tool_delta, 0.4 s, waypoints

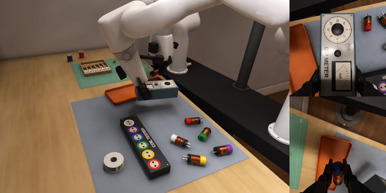R 71 377 838, 0 100 0, 71 0 -71, 23. L 7 384 666, 40 91 9, 21 0 -98, 65. Camera 475, 1 53 85, 100 -2 0

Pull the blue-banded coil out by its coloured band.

R501496510500500500477 L492496546490500524490
